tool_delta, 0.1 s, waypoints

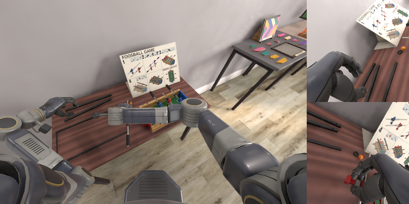R -175 605 349, -3 100 1, -7 -2 100, 10, tips 15 33 124, 27 55 124, 7 61 124, -9 40 61, -20 38 55. L -418 501 331, 12 92 37, -27 39 -88, 29, tips 14 -25 124, 24 -69 126, 7 -68 125, -10 -40 66, -22 -39 60. Base. Head 0 53. Camera 701, 0 80 60, 100 0 0

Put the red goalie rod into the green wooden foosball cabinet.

R452502476500488488490t504533484i494485493m498485493r500500500l500500500 L500500500499500501501t500500500i500500500m500501500r500500500l500500500 B500500500 E497499
